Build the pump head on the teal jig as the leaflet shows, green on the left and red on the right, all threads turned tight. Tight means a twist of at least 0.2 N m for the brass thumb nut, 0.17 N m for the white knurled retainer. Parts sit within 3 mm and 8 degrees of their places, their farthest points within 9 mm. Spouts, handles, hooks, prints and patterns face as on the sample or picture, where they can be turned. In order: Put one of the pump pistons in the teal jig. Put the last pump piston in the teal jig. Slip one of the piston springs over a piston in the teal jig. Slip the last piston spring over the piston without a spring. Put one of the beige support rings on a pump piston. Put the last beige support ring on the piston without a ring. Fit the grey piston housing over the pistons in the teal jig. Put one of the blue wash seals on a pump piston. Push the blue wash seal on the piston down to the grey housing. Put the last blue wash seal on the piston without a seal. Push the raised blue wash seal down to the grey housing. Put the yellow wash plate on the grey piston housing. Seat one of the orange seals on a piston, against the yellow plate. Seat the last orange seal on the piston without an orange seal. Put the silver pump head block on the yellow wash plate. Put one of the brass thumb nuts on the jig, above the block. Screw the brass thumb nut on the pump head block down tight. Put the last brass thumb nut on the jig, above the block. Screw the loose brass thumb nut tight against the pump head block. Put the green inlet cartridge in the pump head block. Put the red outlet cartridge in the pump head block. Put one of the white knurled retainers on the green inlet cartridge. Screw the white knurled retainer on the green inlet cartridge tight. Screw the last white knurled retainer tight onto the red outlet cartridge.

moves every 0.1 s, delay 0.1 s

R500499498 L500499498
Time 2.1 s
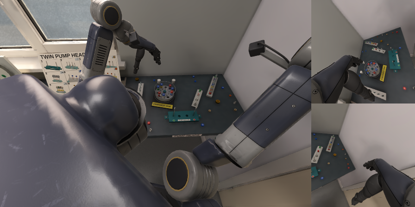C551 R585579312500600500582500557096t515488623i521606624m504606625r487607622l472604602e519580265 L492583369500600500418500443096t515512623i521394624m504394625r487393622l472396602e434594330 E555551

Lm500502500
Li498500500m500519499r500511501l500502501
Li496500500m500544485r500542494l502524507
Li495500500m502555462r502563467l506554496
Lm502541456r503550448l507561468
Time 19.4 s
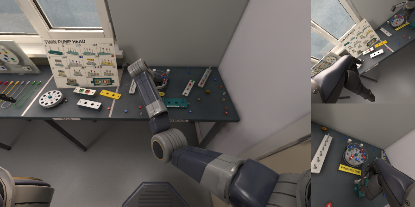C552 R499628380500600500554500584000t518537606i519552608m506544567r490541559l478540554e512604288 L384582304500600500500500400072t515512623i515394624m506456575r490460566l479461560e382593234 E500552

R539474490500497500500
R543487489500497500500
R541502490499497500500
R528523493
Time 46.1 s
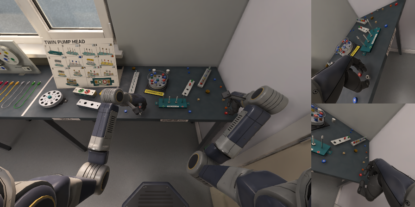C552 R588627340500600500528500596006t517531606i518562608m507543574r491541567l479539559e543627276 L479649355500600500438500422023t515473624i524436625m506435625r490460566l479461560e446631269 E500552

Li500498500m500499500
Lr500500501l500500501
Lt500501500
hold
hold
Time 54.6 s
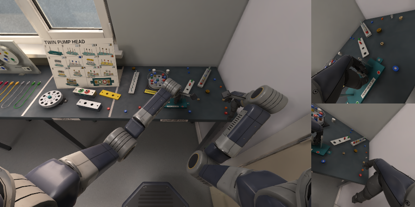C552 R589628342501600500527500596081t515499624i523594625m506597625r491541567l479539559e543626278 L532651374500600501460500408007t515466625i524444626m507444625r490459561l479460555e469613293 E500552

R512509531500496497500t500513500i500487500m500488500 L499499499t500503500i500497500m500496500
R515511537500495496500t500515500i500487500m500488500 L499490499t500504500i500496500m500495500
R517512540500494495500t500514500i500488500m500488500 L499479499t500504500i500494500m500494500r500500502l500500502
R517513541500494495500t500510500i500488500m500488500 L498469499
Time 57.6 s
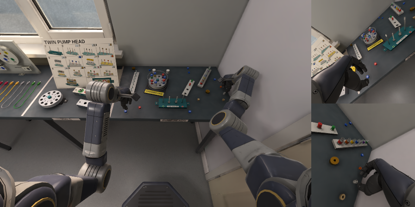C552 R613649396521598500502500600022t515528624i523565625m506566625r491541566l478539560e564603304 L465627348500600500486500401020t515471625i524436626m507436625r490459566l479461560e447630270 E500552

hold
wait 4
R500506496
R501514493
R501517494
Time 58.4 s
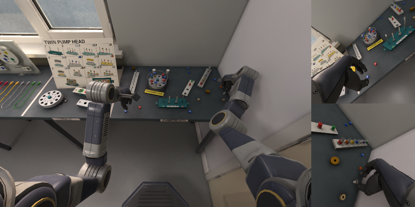C552 R613650395521598500502500600022t515528624i523565625m506566625r491541566l478539560e563604304 L465627348500600500486500401020t515471625i524436626m507436625r490459566l479461560e447630270 E500552

R500514498
R499508499
hold
hold
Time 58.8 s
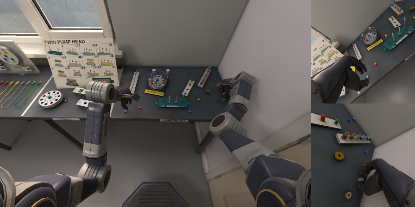C552 R613656394521598500502500600022t515528624i523565625m506566625r491541566l478539560e564605303 L465627348500600500486500401020t515471625i524436626m507436625r490459566l479461560e447630270 E500552

Rt500504500i500496500m500496500
Rm500495500
Rt500504500i500495500m500495500
Rt500503500i500495500m500495500
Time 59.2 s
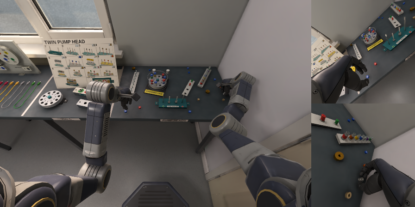C552 R613656394521598500502500600015t515532624i523562625m506561625r491541566l478539560e564605303 L465627348500600500486500401020t515471625i524436626m507436625r490459566l479461560e447630270 E500552

Rt500503500i500495500m500495500
Rt500503500i500495500m500495500
Rt500503500i500495500m500495500
R500500499t500499500i500494500m500499500
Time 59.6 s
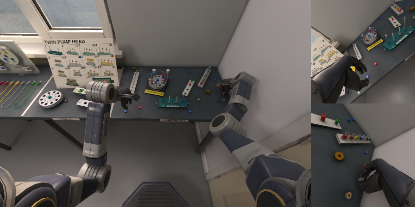C552 R613656394521598500502500600008t515534624i524557626m506556626r491541566l478539560e564605303 L465627348500600500486500401020t515471625i524436626m507436625r490459566l479461560e447630270 E500552

Rt500501500i500497500m500499500
Rt501506499i500498499m500497499r500500499l500500499
R499499498i500500499r499500497l500500497
R499491498t501507498i500498499m500496498
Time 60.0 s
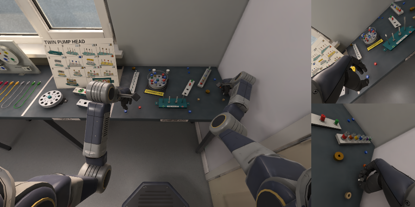C552 R613656394521598500502500600006t515534625i524555626m506556626r490541566l478539559e564605303 L465627348500600500486500401020t515471625i524436626m507436625r490459566l479461560e447630270 E500552

R497482498i499497499r500500497l501500497
R489475497r500500497
R479474495t500505499r500501498
R469479493
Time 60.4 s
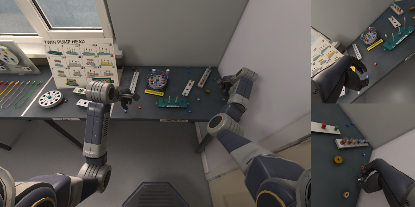C552 R608647393521598500502500600006t515534624i524555626m507555626r490541562l479539556e560607302 L465627348500600500486500401020t515471625i524436626m507436625r490459566l479461560e447630270 E500552

R462484491e474510493
R456487489e472511490
R453487489e473511488
R452487489
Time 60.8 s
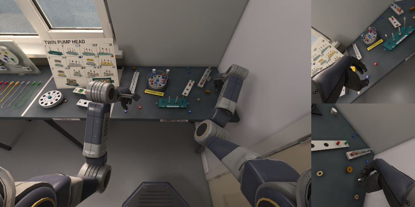C552 R593642390521598500502500600006t515534625i524555626m507555625r490541561l479539556e551611299 L465627348500600500486500401020t515471625i524436626m507436625r490459566l479461560e447631270 E500552

R452487488
R452487488
R452487489
R451486489
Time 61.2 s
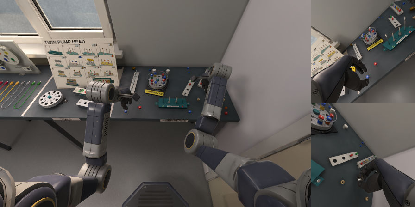C552 R569636385521598500502500600006t515534625i524555626m507555625r490541561l479539556e539616291 L465627348500600500486500401020t515471625i524436626m507436625r490459566l479461560e447631270 E500552

R451487489
R452486489
R453486489
R452487488e480497494
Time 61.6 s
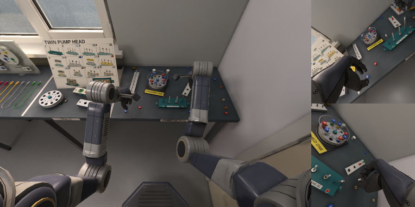C552 R548630380521598500502500600006t515534625i524555626m507555625r490541561l479539556e532617287 L466627348500600500486500401020t515471625i524436626m507436625r490459566l479461560e447630270 E500552

R452488488
R452490489
R454496490
R465510491
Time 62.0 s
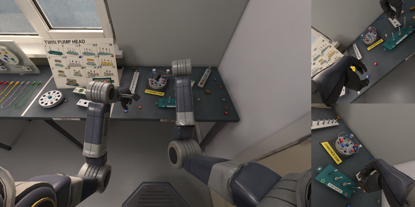C552 R530626376521598500502500600006t515534625i524555626m507555625r490541561l479539556e526616285 L466627348500600500486500401020t515471625i524436626m507436625r490459566l479461560e447630270 E500552

R479522494
R491524497t500506498m500498499r500500499l500501499
R497518498
R500509499
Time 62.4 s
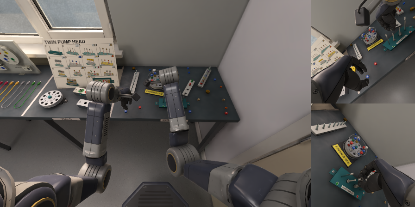C552 R521634374521598500502500600006t515534625i524555626m507555626r490541561l479540555e524618281 L466627348500600500486500401020t515471625i524436626m507436625r490459566l479461560e447630270 E500552

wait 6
R501499499
hold
hold
R501500499
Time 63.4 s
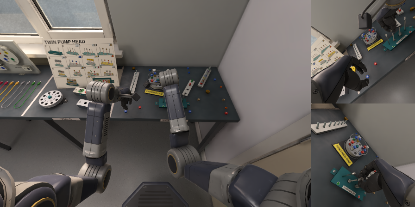C552 R521636374521598500502500600006t515535624i524555626m507556626r490541561l479540555e525619280 L466627348500600500486500401020t515471625i524436626m507436625r490459566l479461560e447630270 E500552

hold
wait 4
R501504499
R502509500
R502510499
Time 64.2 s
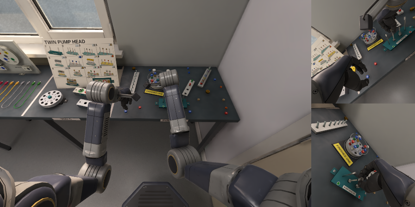C552 R522638375521598499502500600006t515535624i524555626m507556626r490541561l479540555e525620279 L466627348500600500486500401020t515471625i524436626m507436625r490459566l479461560e447630270 E500552

R501509499
R500511499
R500514499
R501517499
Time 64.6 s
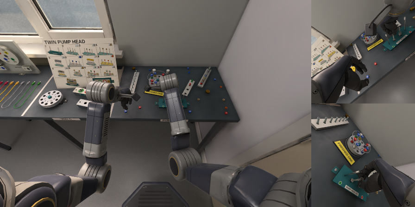C552 R522642374521598499502500600006t515535624i524555626m507556626r490541561l479540555e526621278 L466627348500600500486500401020t515471625i524436626m507436625r490459566l479461560e447630270 E500552

R501518499
R500517499
R500515499
R500508499
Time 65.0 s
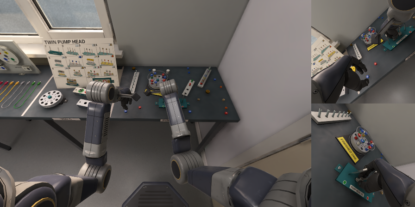C552 R522651375521598499502500600006t515535624i524555626m507556626r490541561l479540555e528623276 L466627348500600500486500401020t515471625i524436626m507436625r490459566l479461560e447630270 E500552

hold
hold
R501500499t501505499i500498499
Rt500502500i500499500m500499500
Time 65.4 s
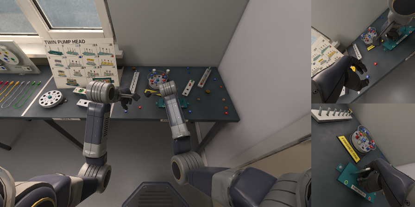C552 R522652375521598500502500600006t515535624i524555626m507556626r490541561l479540555e528623276 L466627348500600500486500401020t515471625i524436626m507436625r490459566l479461560e447630270 E500552

Rt500499500i500501500m500501500
Rt500498500i500502500m500502500
Rt500497500i500503500m500503500
Rt500496500i500504500m500504500
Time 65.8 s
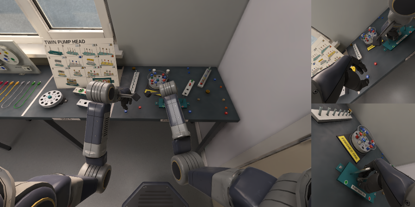C552 R522652375521598500502500600009t515533625i524557626m507557626r490541561l479540555e528623276 L466627348500600500486500401020t515471625i524436626m507436625r490459566l479461560e447630270 E500552

Rt500495500i500508500m500507500r500500502l500500502
Rt500498500
Ri500504500
Rr500500502l500500502
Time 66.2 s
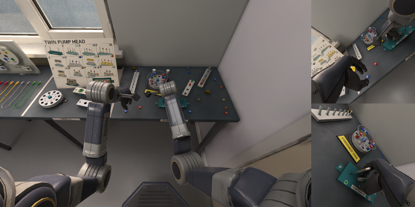C552 R522652374521598500502500600021t515528625i524564626m507564626r490541562l478540556e528623275 L466627348500600500486500401020t515471625i524436626m507436625r490459566l479461560e447630270 E500552

Rr500500502
R500492499r500500502
R500483499r500500502l500499501
R501474500
R503468500r500499501e491491510
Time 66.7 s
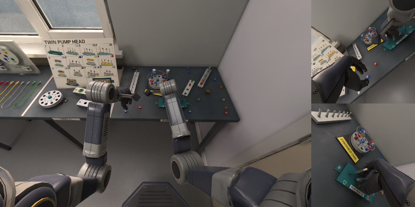C552 R522647374521598500502500600021t515529625i524564626m507565626r490541565l478540559e527622277 L466627348500600500486500401020t515471625i524436626m507436625r490459566l479461560e447630270 E500552

R508466500500501501500l501500501
R514467501500503501500t500499500i500501500m499502500
R523473502500504502500t500498500i500502500
R528479503500504503500
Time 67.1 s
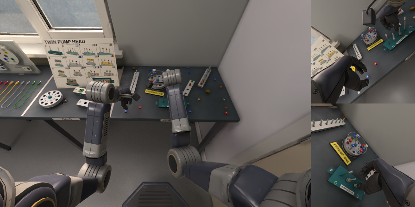C552 R526633375519598499504500600022t515528625i524565626m506566626r490540566l479539560e525618282 L466627348500600500486500401020t515471625i524436626m507436625r490459566l479461560e447630270 E500552

R533487504501505504500
R536493505501506505500
R540497505501506505500
R545498506501507505500
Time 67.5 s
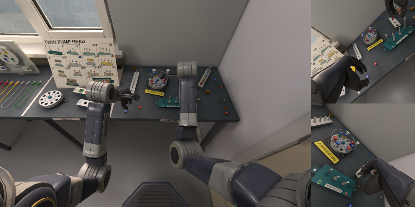C552 R541628377513599499512500599024t515527625i524566626m506566626r490540566l479539560e529617286 L466627348500600500486500401020t515471625i524436626m507436625r490459566l479461560e447630270 E500552

R548502506501507506500
R549507506501507506500
R543518505501507505500
R535529504501506504500e510503501
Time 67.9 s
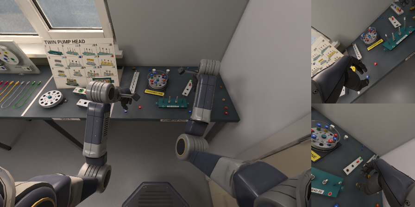C552 R561631380504600499523500597025t515527625i524566626m506566626r490540566l479539560e535616290 L465627348500600500486500401020t515471625i524436626m507436625r490459566l479461560e447630270 E500552

R522535502500504503500
R510534501
R504528499
R501519499
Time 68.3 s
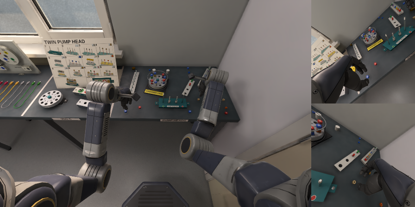C552 R569644382500600499527501596025t515527625i524566626m506566626r490540566l479539560e537618289 L465627348500600500486500401020t515471625i524436626m507436625r490459566l479461560e447630270 E500552

R500509499
hold
R499500499
hold
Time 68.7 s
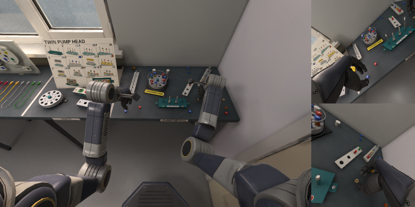C552 R569649382500600499527501596025t515527625i524566626m506566626r490540566l479539560e538620287 L465627348500600500486500401020t515471625i524436626m507436625r490459566l479461560e447630270 E500552

hold
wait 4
R499499499
hold
hold
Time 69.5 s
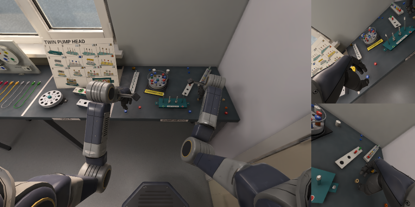C552 R569649382500600499527501596025t515527625i524566626m506566626r490540566l479539560e538620287 L465627348500600500486500401020t515471625i524436626m507436625r490459566l479461560e447630270 E500552

R500499499
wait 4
R501507499501500500500
R501515499
R501517498501500501500
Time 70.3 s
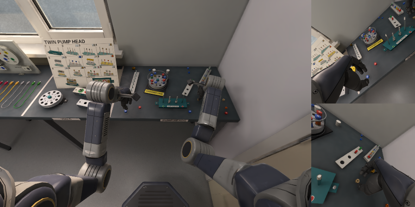C552 R569652382500600500527500596025t515527625i524566626m506566626r490540566l479539560e538621286 L465627348500600500486500401020t515471625i524436626m507436625r490459566l479461560e447630270 E500552

R500514499
R500508499
hold
hold
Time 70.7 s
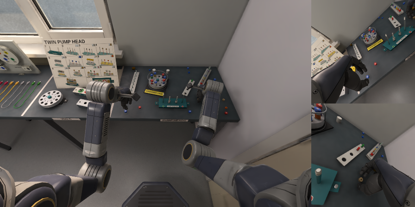C552 R569656382499600500527500596024t515527625i524566626m506566626r490540566l479539560e539622284 L465627348500600500486500401020t515471625i524436626m507436625r490459566l479461560e447630270 E500552

Rt500506500i500495500m500495500
Ri500494500m500494500
Rt500506500i500494500m500494500
Rt500506500i500493500m500494500
Rt500506500i500494500m500494500
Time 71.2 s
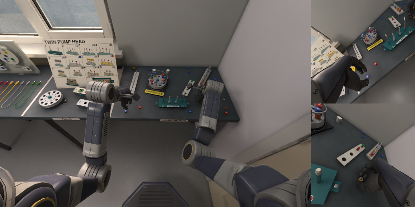C552 R569656382499600500527500596014t515532625i524561626m506561626r490540566l479539560e539622284 L465627348500600500486500401020t515471625i524436626m507436625r490459566l479461560e447630270 E500552

Rt500506499i500493499m500494499
Rt500502499i499498499
Rt500507498i499497499r500500499l500500499
R500498499m500498499r500500497l500500498
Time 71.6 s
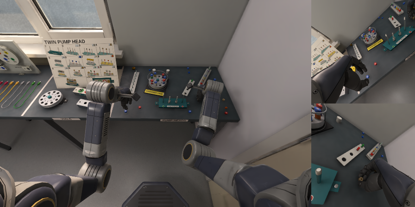C552 R569656382499600500527500596007t515534625i524556626m506556626r490540566l479539560e539621284 L465627348500600500486500401020t515471625i524436626m507436625r490459566l479461560e447630270 E500552

R500490499l500500497
R499479500r500500497
R496470500t501506498i499496498r500501498l500500498
R492465501
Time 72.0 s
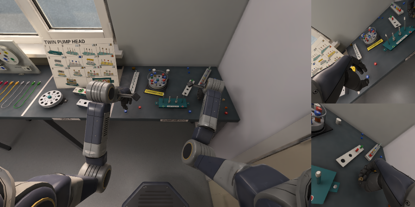C552 R569650382500600500527500596006t515535625i524557626m506556626r490540562l479540557e538620286 L465627348500600500486500401020t515471625i524436626m507436625r490459566l479461560e447630270 E500552

R484468503500498500500
R476473505500496500500
R468482507500495500500
R462489507500494500500e487492504
